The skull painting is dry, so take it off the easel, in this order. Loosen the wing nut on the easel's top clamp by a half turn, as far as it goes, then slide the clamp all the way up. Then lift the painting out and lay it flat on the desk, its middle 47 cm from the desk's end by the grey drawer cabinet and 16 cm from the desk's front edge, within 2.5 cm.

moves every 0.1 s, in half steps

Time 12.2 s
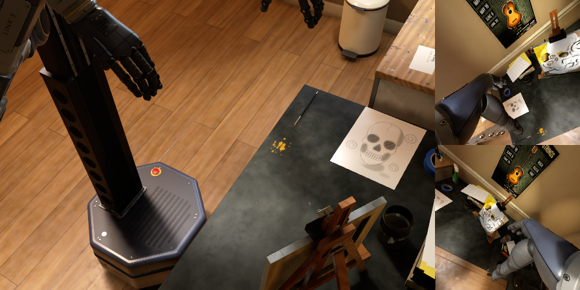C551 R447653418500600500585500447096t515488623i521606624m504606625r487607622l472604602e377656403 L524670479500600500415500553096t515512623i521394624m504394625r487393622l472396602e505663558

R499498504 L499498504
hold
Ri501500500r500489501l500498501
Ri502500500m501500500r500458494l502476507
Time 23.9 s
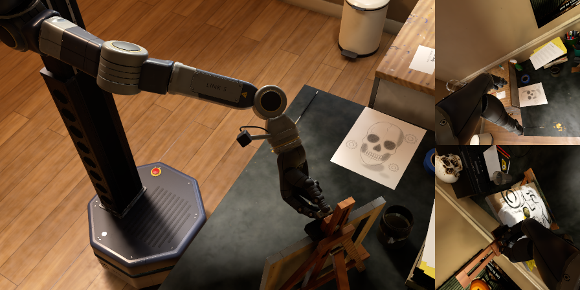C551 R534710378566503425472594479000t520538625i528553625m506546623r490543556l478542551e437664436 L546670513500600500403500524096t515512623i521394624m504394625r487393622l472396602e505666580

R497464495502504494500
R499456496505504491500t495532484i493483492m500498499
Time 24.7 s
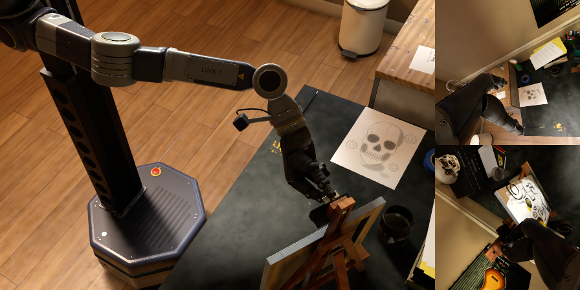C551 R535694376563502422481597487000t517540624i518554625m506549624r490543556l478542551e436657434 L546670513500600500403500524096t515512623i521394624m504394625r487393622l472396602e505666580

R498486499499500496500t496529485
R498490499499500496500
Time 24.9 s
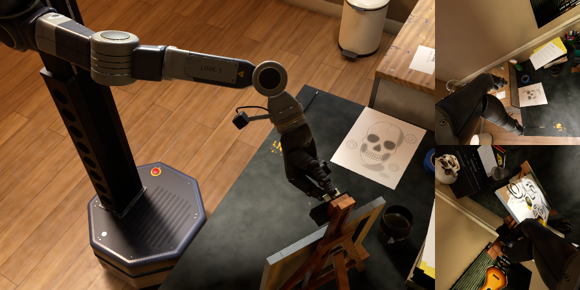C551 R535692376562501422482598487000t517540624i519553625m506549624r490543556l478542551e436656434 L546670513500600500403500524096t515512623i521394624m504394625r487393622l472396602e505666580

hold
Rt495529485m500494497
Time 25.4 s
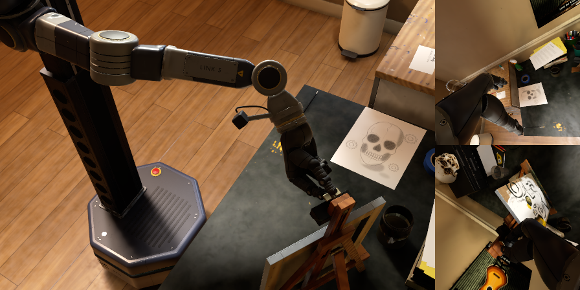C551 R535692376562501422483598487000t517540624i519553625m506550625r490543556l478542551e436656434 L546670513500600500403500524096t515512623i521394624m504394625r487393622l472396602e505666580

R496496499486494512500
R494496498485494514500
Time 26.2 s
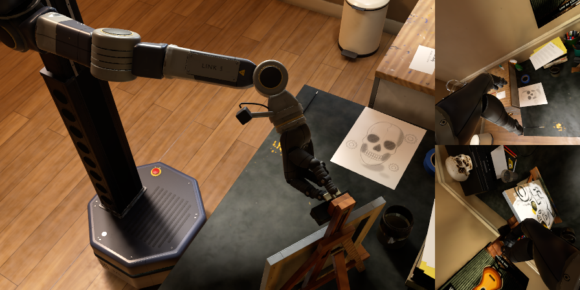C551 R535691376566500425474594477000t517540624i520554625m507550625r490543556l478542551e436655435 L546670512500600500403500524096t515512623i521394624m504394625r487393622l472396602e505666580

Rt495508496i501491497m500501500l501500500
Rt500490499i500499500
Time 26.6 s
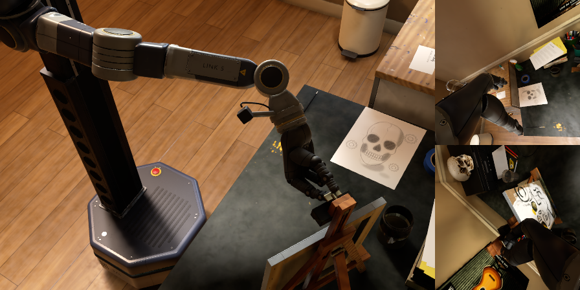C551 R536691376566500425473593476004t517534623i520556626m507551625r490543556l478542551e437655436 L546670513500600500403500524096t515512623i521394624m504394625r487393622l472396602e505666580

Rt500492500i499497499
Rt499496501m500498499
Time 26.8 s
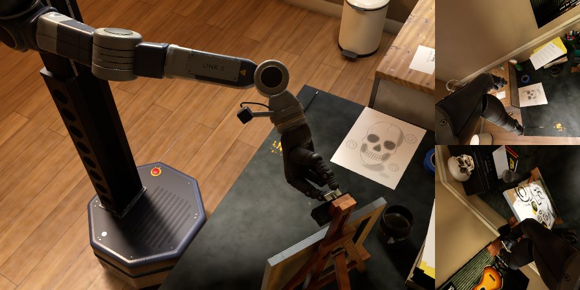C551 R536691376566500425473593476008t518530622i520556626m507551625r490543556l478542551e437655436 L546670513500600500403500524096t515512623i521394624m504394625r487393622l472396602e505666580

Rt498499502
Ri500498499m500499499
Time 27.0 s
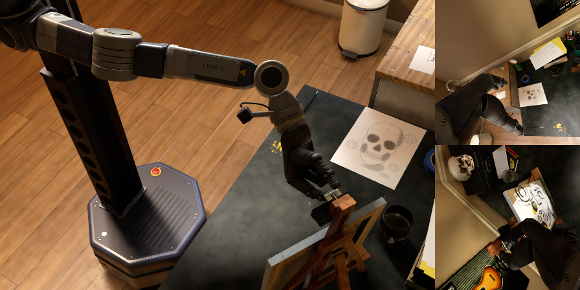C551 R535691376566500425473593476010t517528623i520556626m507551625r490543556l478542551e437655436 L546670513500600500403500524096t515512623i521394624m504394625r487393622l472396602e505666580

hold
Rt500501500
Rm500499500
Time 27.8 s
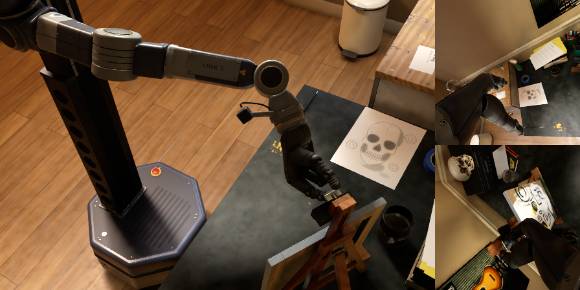C551 R535691376566499425473593476009t516530624i520556626m507551625r490543556l478542551e437655435 L546670513500600500403500524096t515512623i521394624m504394625r487393622l472396602e505666580

R484500518504502495500t500497500i499502500m500503500
R476496534510504489500t500496500i499505499m500505500
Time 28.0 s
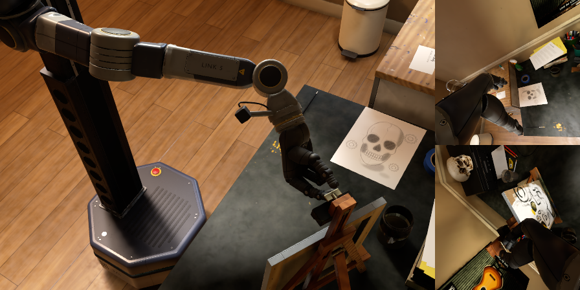C551 R534692378566499425475594477011t516529624i520557626m507552625r490543556l478542551e435653434 L547670513500600500403500524096t515512623i521394624m504394625r487393622l472396602e505666580

R470492553525510476500t500488500i501515499m501519500r500500503l500500503
R465490562535518465500t499481500i502520500m501523501r500497506l501498505
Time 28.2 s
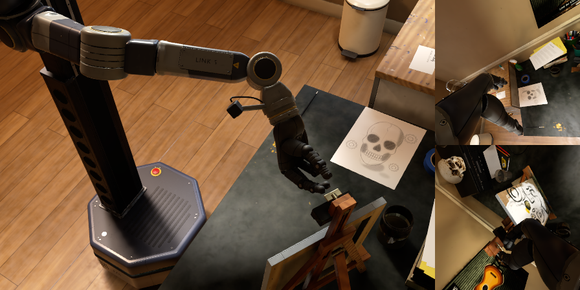C551 R531691383563500422482597485021t516524624i519562625m507558625r490543557l478542552e432649431 L546670512500600500403500524096t515512623i521394624m504394625r487393622l472396602e505666580

R467496537531524462500t499483500i502520500m500524500r500499504l501498506
R471506505524528466500t500491501i502512500r501498504l500499503
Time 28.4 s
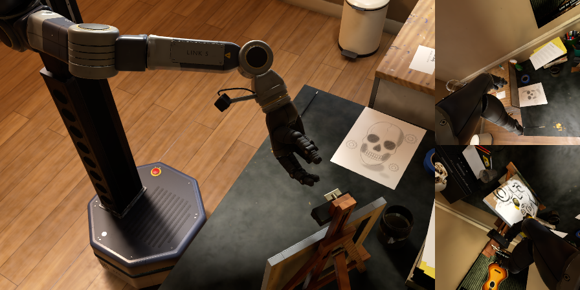C551 R528690388556501417496600498050t515511624i521577626m507575626r490541561l479540556e429646428 L546670513500600500403500524096t515512623i521394624m504394625r487393622l472396602e505666580

R470514488525534462500t500500501i502505500r501498503l500500502
R465518484529540457500r500498503l500500502e488504486
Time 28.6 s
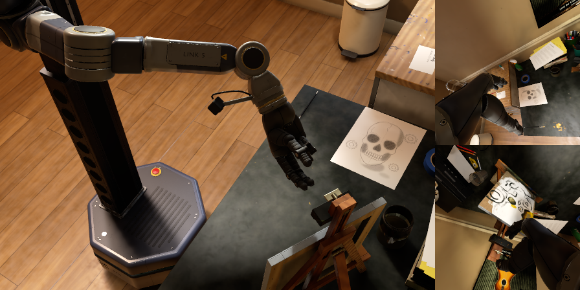C551 R525692386545501411510599506058t515509625i522582626m507582625r490540563l478540557e427647426 L546670513500600500403500524096t515512623i521394624m504394625r487393622l472396602e505666580

R461520483531546449500t500502500r500500502e488504486
R461520483533550445500
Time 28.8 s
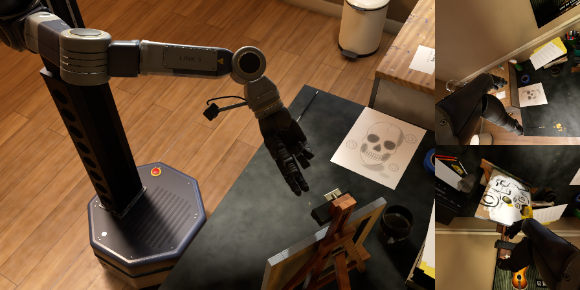C551 R520694384530505405530594514056t515511625i523582626m507582625r490539564l478540558e425647425 L547670512500600500403500524096t515512623i521394624m504394625r487393622l472396602e505666580

R465522484533552444500r500501501l500499501
R467524485533552444500i501500500r500500501
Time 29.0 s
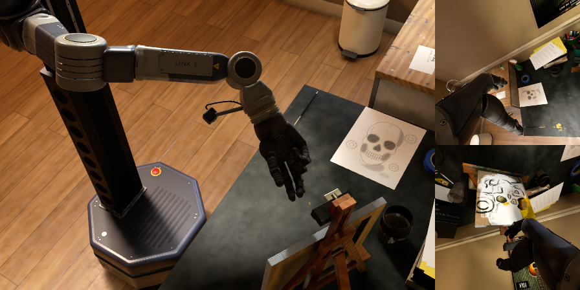C551 R516697382513512402552584517056t515511625i523582626m507582625r490540565l478540559e423648423 L546670513500600500403500524096t515512623i521394624m504394625r487393622l472396602e505666580

R473524487535552444500
R477526486535552444500r500500501e491518489
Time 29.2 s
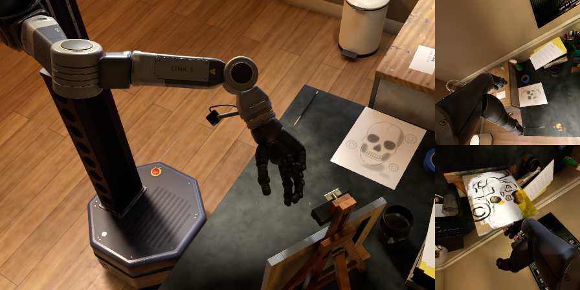C551 R513700381498524403571568515056t515511625i524582626m507582625r490540566l478539559e422651420 L546670513500600500403500524096t515512623i521394624m504394625r487393622l472396602e505666580

R482524486533552444500e495520490
R487524487531550443500e493524489
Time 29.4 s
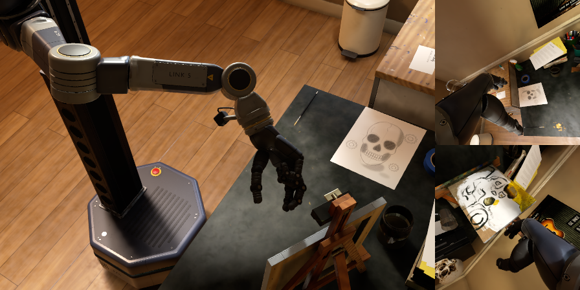C551 R510703379486537408586550507056t515511625i524582626m507582625r490540566l478539559e420652419 L546670512500600500403500524096t515512623i521394624m504394625r487393622l472396602e505666580

R492524487531550443500e494524492
R494522485531550443500
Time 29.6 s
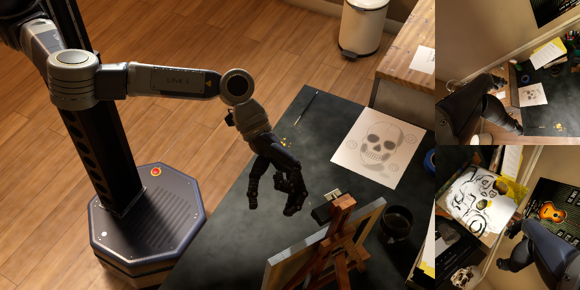C551 R509707378479552417595530494056t515511625i524582626m507582625r490540566l478539559e419654418 L546670512500600500403500524096t515512623i521394624m504394625r487393622l472396602e505666580

R499522485532550441500
R504520482532550441500
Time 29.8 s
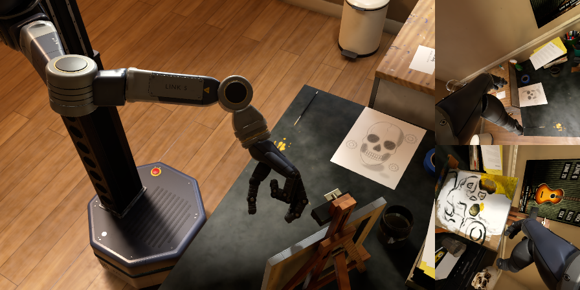C551 R510710377477566428597510478056t515511625i524582626m507582625r490540566l478539559e418657417 L546670513500600500403500524096t515512623i521394624m504394625r487393622l472396602e505666580

R507518479531550443500
R511514478531550443500e510528503
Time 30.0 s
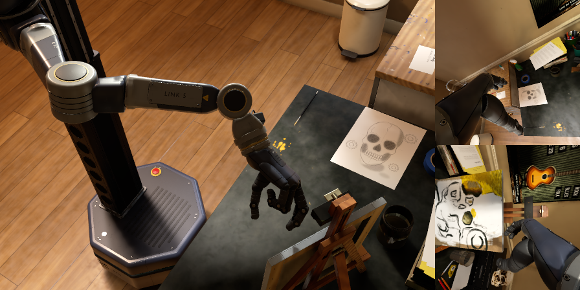C551 R511713375480578441592493460056t515511625i524582626m507582625r490540566l478539559e418661416 L546670512500600500403500524096t515512623i521394624m504394625r487393622l472396602e505666580

R516512478532550441500e511526506
R516510476532548441500e511524506
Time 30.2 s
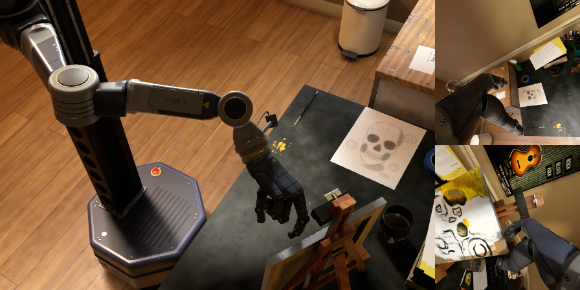C551 R513714373489588454579480442056t515511625i524582626m507582625r490540566l478539559e419663416 L546670512500600500403500524096t515512623i521394624m504394625r487393622l472396602e505666580

R514508475528544448500
R514504477521536456500
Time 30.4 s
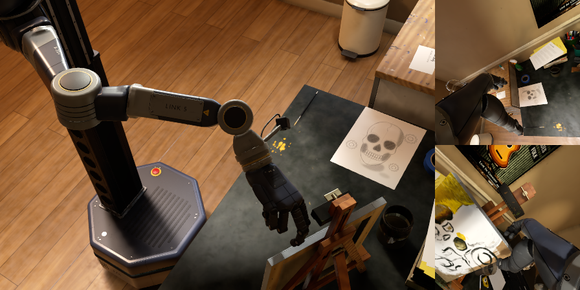C551 R515716370500594465563473428056t515511625i524582626m507582625r490540566l478539559e419666417 L546670513500600500403500524096t515512623i521394624m504394625r487393622l472396602e505666580

R509502484515526467500
R506500489511518478500
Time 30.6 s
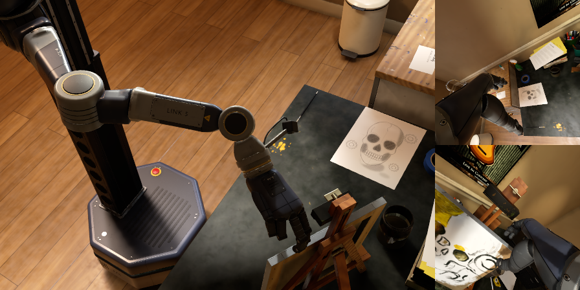C551 R517716369508595469554470421056t515511625i524582626m507582625r490540566l478539559e420668417 L546670512500600500403500524096t515512623i521394624m504394625r487393622l472396602e505666580

R502500494506510487500
R500500500502504494500
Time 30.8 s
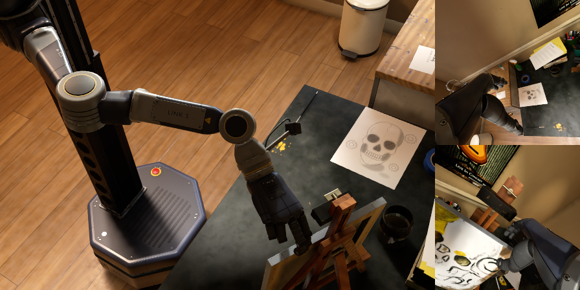C551 R518717368513595472546470417056t515511625i524582626m507582625r490540566l478539559e420668418 L546670512500600500403500524096t515512623i521394624m504394625r487393622l472396602e505666580

hold
hold
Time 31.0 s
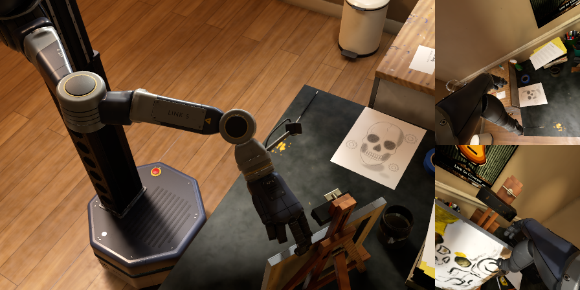C551 R518717368513595472546469417056t515511625i524582626m507582625r490540566l478539559e420668418 L546670512500600500403500524096t515512623i521394624m504394625r487393622l472396602e505666580

R496498501
hold
R496500499t500504500i500496500m500496501
R502512494t500505500i500495500m500495501
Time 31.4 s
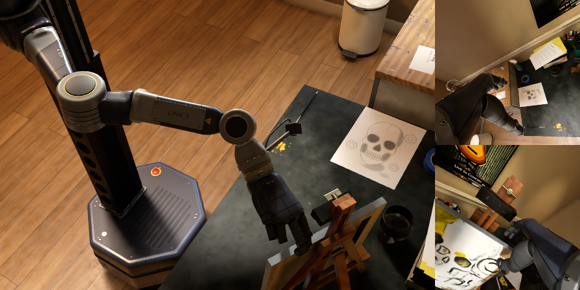C551 R518717367513595472546469417055t515512625i524581626m507581625r490540566l478539559e420669418 L546670512500600500403500524096t515512623i521394624m504394625r487393622l472396602e505666580

R509524492t500505500i500495500m500495500
R511530493498498499500t500504500i500494500m500494500
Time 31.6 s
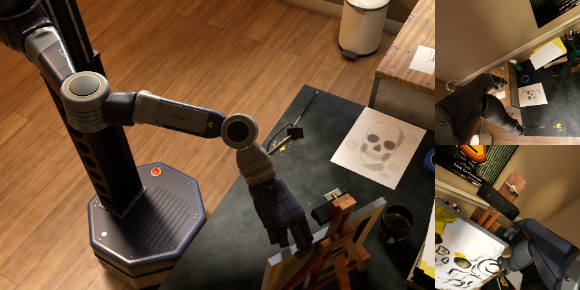C551 R519719366513595472546469417047t515515625i524577626m507578626r490540566l478539559e422670419 L546670512500600500403500524096t515512623i521394624m504394625r487393622l472396602e505666580

R508528496t500504500i500493500m500494500
R504520499t500504500i500493500m500494500
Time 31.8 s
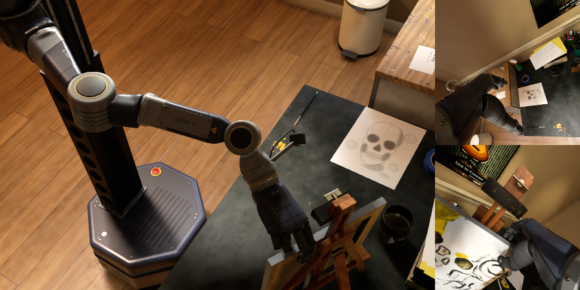C551 R521723365513595472546469417041t515517625i524573626m507574626r490540566l478539559e424672421 L546670512500600500403500524096t515512623i521394624m504394625r487393622l472396602e505666580

R499514502t500504500i500493500m500494500
Rt500505500i500493500m500494500
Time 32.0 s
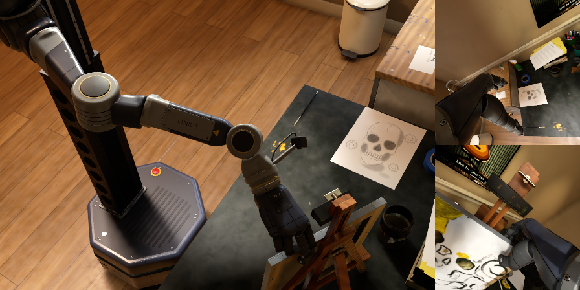C551 R521724365513595472546469417036t515519625i524570626m507571626r490540566l478539559e425673422 L546670512500600500403500524096t515512623i521394624m504394625r487393622l472396602e505666580

Rt500505500i500493500m500494500
R497498501t500505500i500493500m500494500
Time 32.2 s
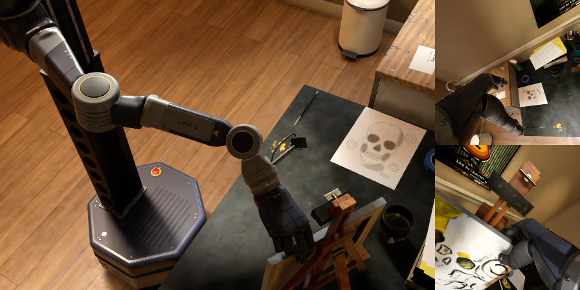C551 R521725365514595472546469417028t515523625i524565626m507566626r490540566l478539559e425673422 L546670512500600500403500524096t515512623i521394624m504394625r487393622l472396602e505666580

R497498501t500505500i500493500m500494500
Rt500506499i500492499m500494499
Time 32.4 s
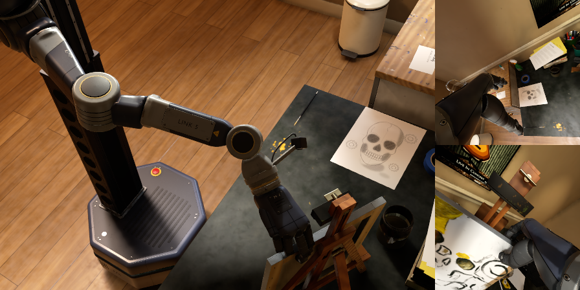C551 R521725365514595472546469417021t516526625i524561626m507563626r490540566l478539559e425674422 L546670512500600500403500524096t515512623i521394624m504394625r487393622l472396602e505666580

Rt499506499i500492499m500494499
Rt499501500i499498500m500494500
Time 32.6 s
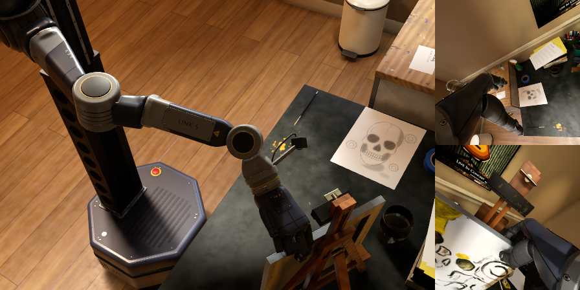C551 R521725365514595472546469417016t515527624i525558626m507559625r490540566l478539559e425674422 L546670512500600500403500524096t515512623i521394624m504394625r487393622l472396602e505666580

Ri499499499m500495500
Rt500508498i498495498m499498499
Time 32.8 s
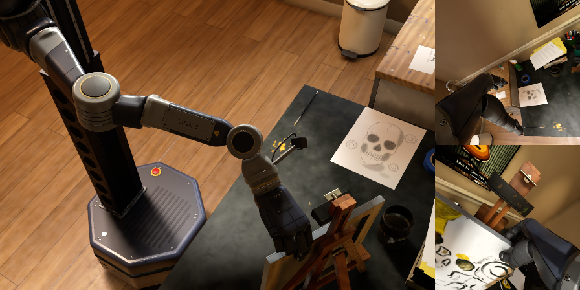C551 R521725365514595472546469417015t515527625i524557626m507557626r490540566l478539559e425674422 L546670513500600500403500524096t515512623i521394624m504394625r487393622l472396602e505666580

Rt502520494i498489496m499494496r500500498l501500498
Rt503530489i497485494m499489493r500500497
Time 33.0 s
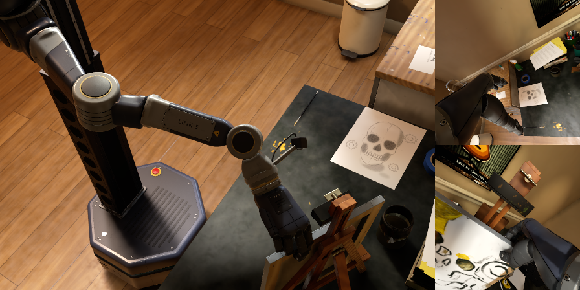C551 R521725365514595472546469417012t515529624i524556625m506556625r490540565l479539558e425674422 L546670512500600500403500524096t515512623i521394624m504394625r487393622l472396602e505666580

Rt503531488i497484494m499487493l501501497
Rt503530488i496483493m499487493r500500497
Rr500500497l500500498
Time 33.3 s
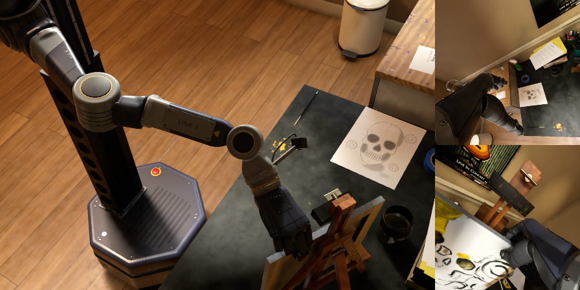C551 R521725365514595472546469417010t515531624i523555626m506556625r490540563l479540556e425674422 L546670512500600500403500524096t515512623i521394624m504394625r487393622l472396602e505666580

Rr500500497l500500498
Rr500500497l500500498
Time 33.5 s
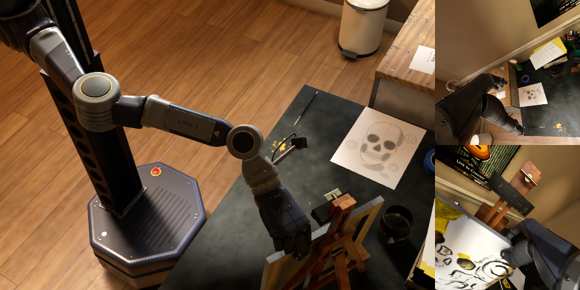C551 R521725365513595472547469417010t514531624i521555625m506556625r491540560l479540554e425674422 L546670512500600500403500524096t515512623i521394624m504394625r487393622l472396602e505666580

hold
Rr500501497l500501498
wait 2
Rr499501499l500501498
hold
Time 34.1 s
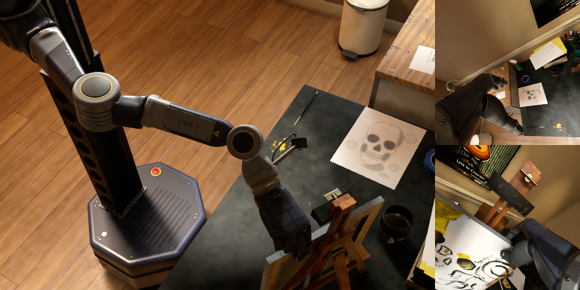C551 R521725365513595472547469417010t514531624i521555625m506556625r491541557l479541552e425674422 L546670512500600500403500524096t515512623i521394624m504394625r487393622l472396602e505666580

R495494503
Rt503529488r500501499
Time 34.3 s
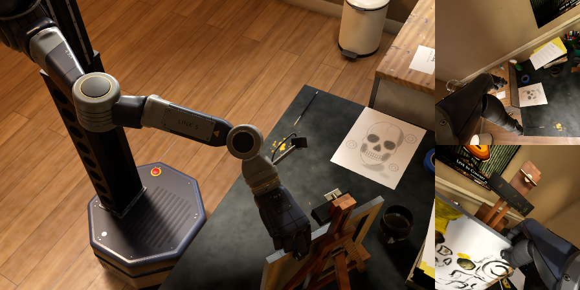C551 R521725365513595472547469417010t514531624i521555625m506556625r490541557l478542551e425674422 L546670512500600500403500524096t515512623i521394624m504394625r487393622l472396602e505666580

R496496501
hold
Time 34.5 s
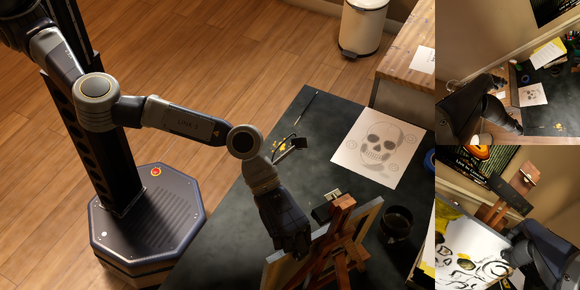C551 R521725365513595472546469417010t514531624i521555625m506556625r490542556l478542551e425673422 L546670512500600500403500524096t515512623i521394624m504394625r487393622l472396602e505666580

R497492503
R494484504
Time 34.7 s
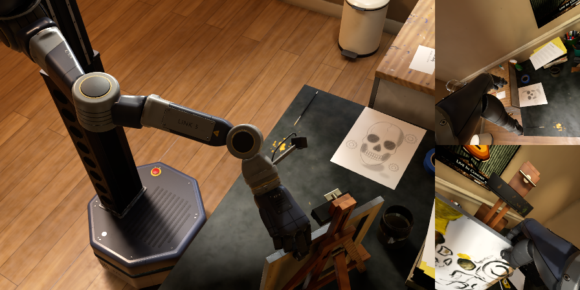C551 R521724365513595472547469417010t514531624i521555625m506556625r490542556l478542551e425673422 L546670512500600500403500524096t515512623i521394624m504394625r487393622l472396602e505666580

R492474506
R489464507
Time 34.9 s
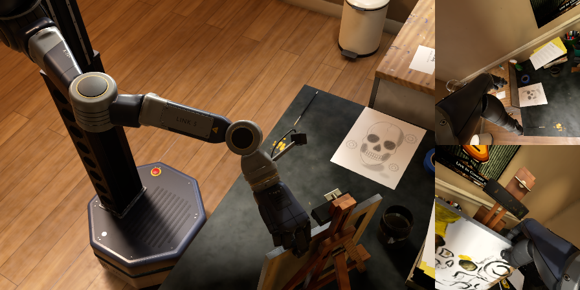C551 R521721366513595472547469417009t513531624i521555625m506556624r490542556l478542551e424672421 L546670512500600500403500524096t515512623i521394624m504394625r487393622l472396602e505666580

R486456512
R481454519e486474485
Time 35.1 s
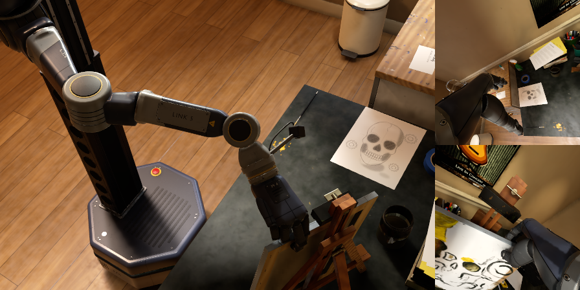C551 R520717367514595472546469417009t512531624i521554625m506556624r490542556l478542551e422670419 L546670512500600500403500524096t515512623i521394624m504394625r487393622l472396602e505666580

R478456529e480468483
R472458539
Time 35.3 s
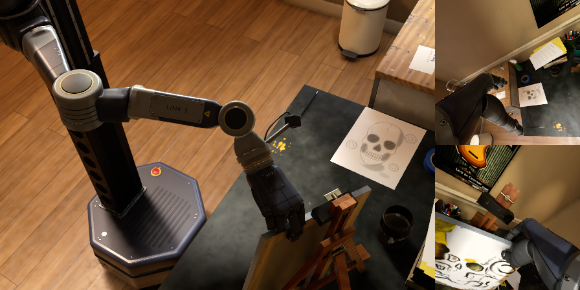C551 R518712370514595471546468417009t511531624i521554625m506555624r490542556l478542551e419666417 L546670512500600500403500524096t515512623i521394624m504394625r487393622l472396602e505666580

R466464552
R462472565
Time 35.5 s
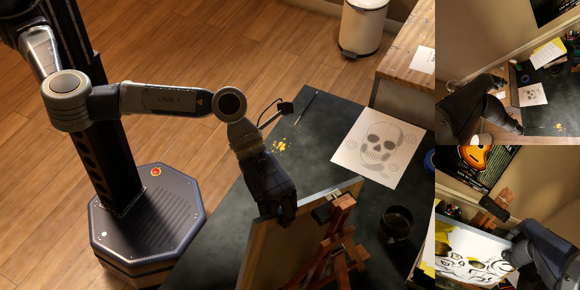C551 R514709376514595471546468417009t511531624i521554625m506555624r490542556l478542551e415664414 L546670512500600500403500524096t515512623i521394624m504394625r487393622l472396602e505666580

R466484579
R478494592e500492500
